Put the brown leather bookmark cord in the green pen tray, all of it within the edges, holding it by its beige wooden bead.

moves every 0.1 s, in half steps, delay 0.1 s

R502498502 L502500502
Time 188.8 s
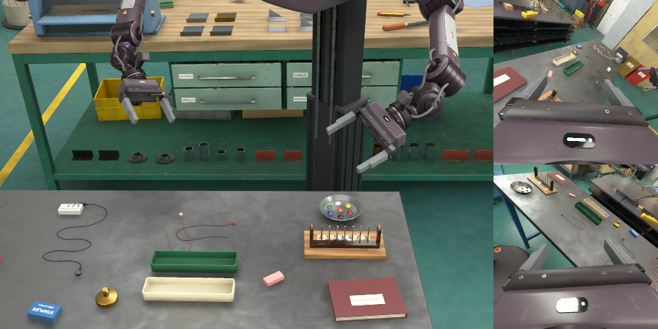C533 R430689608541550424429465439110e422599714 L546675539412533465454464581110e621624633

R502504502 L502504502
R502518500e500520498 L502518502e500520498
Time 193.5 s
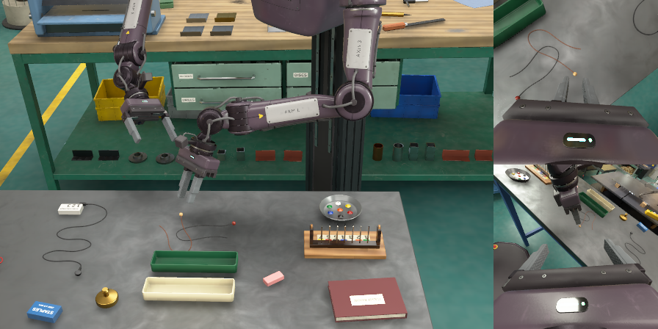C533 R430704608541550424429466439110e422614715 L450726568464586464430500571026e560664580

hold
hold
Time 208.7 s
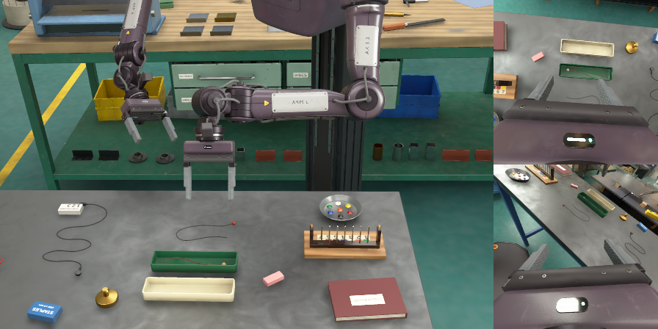C533 R430704608541550424429466439110e422614715 L471696526496586449400500508085e561659568

hold
hold
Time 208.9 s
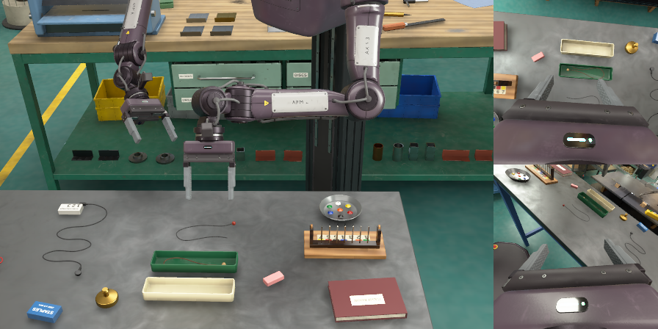C533 R430704608541550424429466439110e422614715 L471696526496586449400500508085e561659568

hold
hold
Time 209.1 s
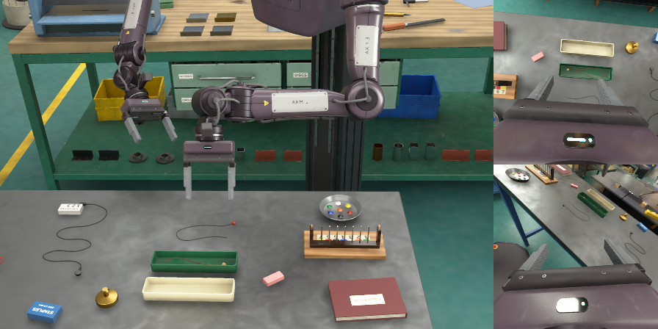C533 R430704608541550424429466439110e422614715 L471696526496586449400500508085e561659568

hold
hold
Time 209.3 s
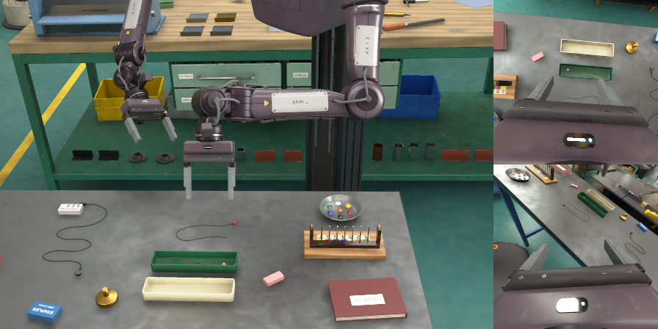C533 R430704608541550424429466439110e422614715 L471696526496586449400500508085e561659568

hold
hold
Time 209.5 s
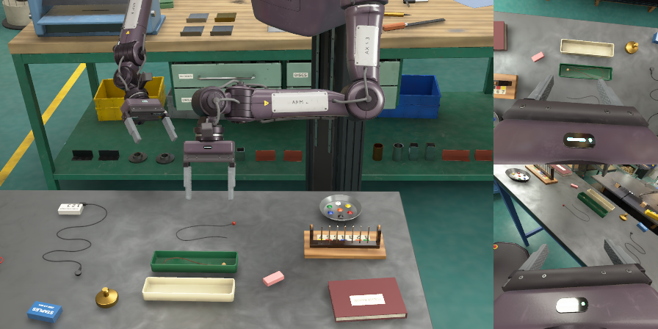C533 R430704608541550424429466439110e422614715 L471696526496586449400500508085e561659568

hold
hold
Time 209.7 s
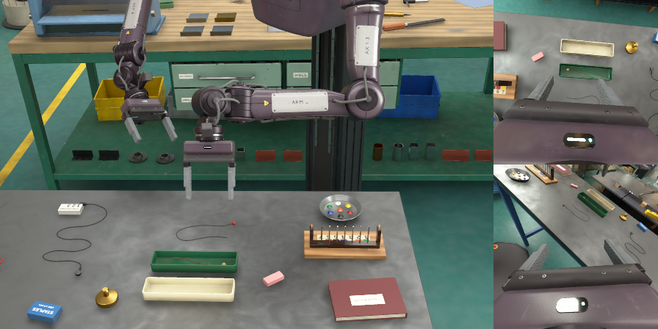C533 R430704608541550424429466439110e422614715 L471696526496586449400500508085e561659568

hold
hold
